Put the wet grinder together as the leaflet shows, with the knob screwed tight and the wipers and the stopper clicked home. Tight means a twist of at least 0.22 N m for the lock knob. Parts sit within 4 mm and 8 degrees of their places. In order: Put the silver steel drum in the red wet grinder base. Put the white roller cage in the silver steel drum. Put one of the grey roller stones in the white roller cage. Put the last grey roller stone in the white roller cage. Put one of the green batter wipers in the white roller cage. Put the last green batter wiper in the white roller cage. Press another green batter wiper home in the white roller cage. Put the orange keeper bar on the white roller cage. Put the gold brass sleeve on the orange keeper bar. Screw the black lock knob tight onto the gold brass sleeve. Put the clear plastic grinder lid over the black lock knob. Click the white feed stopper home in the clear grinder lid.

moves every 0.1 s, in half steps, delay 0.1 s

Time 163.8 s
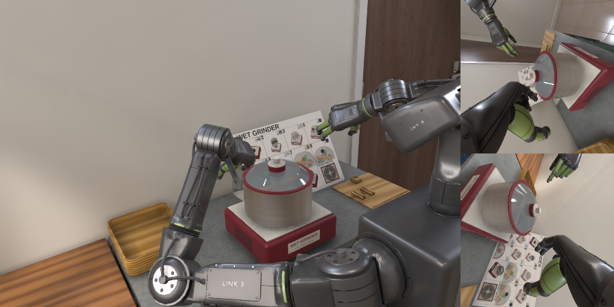C524 R575606516498569572400500497070t515504624i524589625m506589625r490540566l479539560e675574480 L495612474465574557414499448041t515491624i515415625m506457574r490459566l479461560e467626390

hold
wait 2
R500498498
R500498498502500500500
R497498496
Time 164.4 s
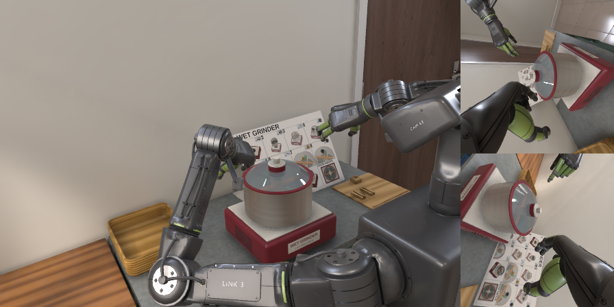C524 R575606516498569572400501497070t515504624i524589625m506589625r490540566l479539560e675574480 L494612474465574557414499448041t515491624i515415625m506457574r490459566l479461560e467626389

hold
hold
hold
hold
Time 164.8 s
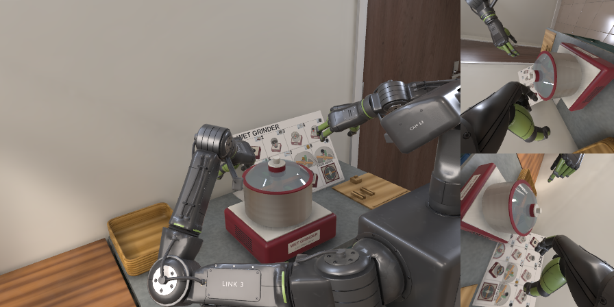C524 R575606516498569572400501497070t515504624i524589625m506589625r490540566l479539560e675573480 L494612474465574557414499448041t515491624i515415625m506457574r490459566l479461560e467626389

hold
hold
hold
hold
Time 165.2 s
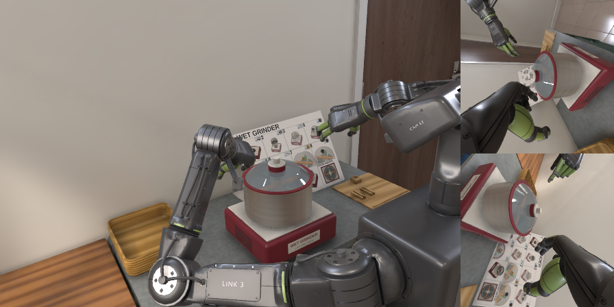C524 R575606516498569572400501497070t515504624i524589625m506589625r490540566l479539560e675573480 L494612474465574557414499448041t515491624i515415625m506457574r490459566l479461560e467626389

hold
hold
hold
hold
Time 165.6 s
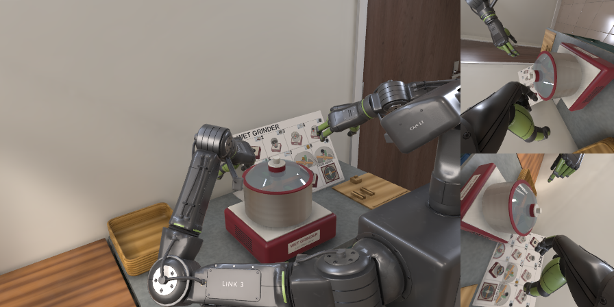C524 R575606516498569572400501497070t515504624i524589625m506589625r490540566l479539560e675573480 L494612474465574557414499448041t515491624i515415625m506457574r490459566l479461560e467626389

done
